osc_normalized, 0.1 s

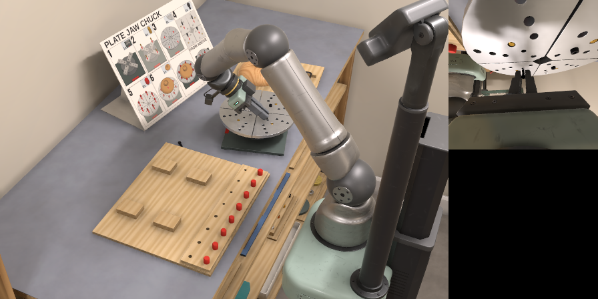R 367 -266 109, -69 -24 -68, 33 -94 0, 9. Base. Camera -130 1112 1205, 32 -70 -65, -91 -42 0

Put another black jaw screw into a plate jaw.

[-0.002, -0.002, -0.014, 0.000, 0.000, 0.000, 1.00, 0.000, 0.000, 0.000]
